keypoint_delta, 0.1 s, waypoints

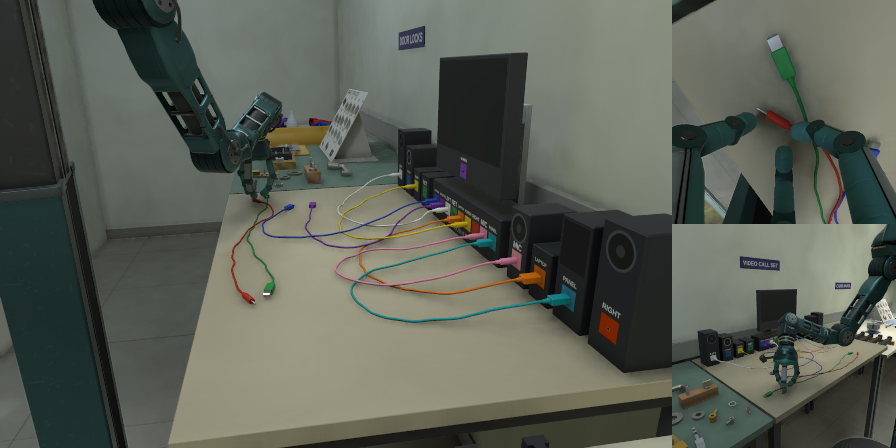R -232 325 1337, 0 100 0, 72 0 -69, 33, tips 0 -39 152, 15 9 153, -15 9 152. Base. Camera 1210, -1 30 95, 100 3 0

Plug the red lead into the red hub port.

R505514501504500501494501505t500500500i500500500m500500500 B500500500
